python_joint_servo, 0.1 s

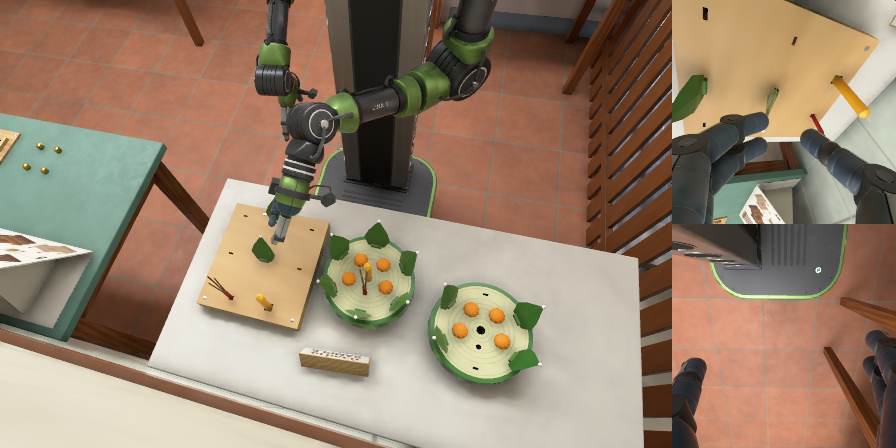R joints -6 -49 110 0 -102 1, 33 -226 742, -1 0 -100, 100 10 -1, 126, tips 0 -75 146, 12 74 147, -12 74 147. L joints -44 -3 110 -39 -59 -109, 484 -85 956, 36 -34 -87, 92 26 29, 26, tips 0 22 145, 12 -21 147, -12 -20 146. Torso joints 697. Base. Camera 774 187 1713, -39 -19 -90, -25 96 -9
right.servo_j([-0.111, -0.848, 1.917, 0.008, -1.776, 0.012])
right.gripper.move(0.126)
right.move_thumb(0.000, -0.075, 0.146)
right.move_index(0.012, 0.074, 0.147)
right.move_middle(-0.012, 0.074, 0.147)
left.servo_j([-0.767, -0.050, 1.928, -0.676, -1.027, -1.910])
left.gripper.move(0.026)
left.move_thumb(0.000, 0.022, 0.145)
left.move_index(0.012, -0.021, 0.147)
left.move_middle(-0.012, -0.020, 0.146)
torso.move(0.697)
base.move(0.000, 0.000, 0.000)

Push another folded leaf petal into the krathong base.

left.servo_j([-0.823, -0.023, 1.817, -0.711, -0.906, -2.063])
left.move_middle(-0.012, -0.021, 0.146)
